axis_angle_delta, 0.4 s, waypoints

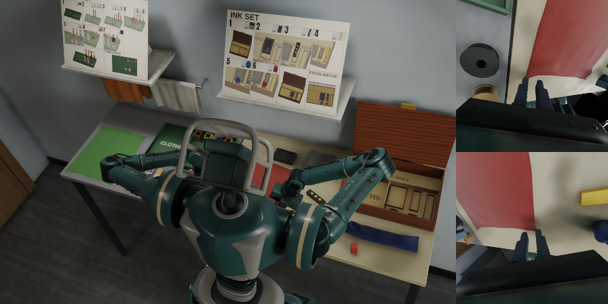R 313 -10 47, -9 38 -92, 0 -93 -38, 16. L 315 240 47, -8 -38 -92, 0 -92 39, 16. Base. Camera -568 -419 1512, 56 36 -75, 39 -91 -15

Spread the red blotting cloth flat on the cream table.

right position: 1.7 0.1 0.9; rotation: -0.24 -0.47 0.85 7.7; gripper: 1.9
left position: 1.7 -0.3 0.9; rotation: 0.26 -0.47 -0.84 7.8; gripper: 1.9
base: 0.0 0.0 0.0
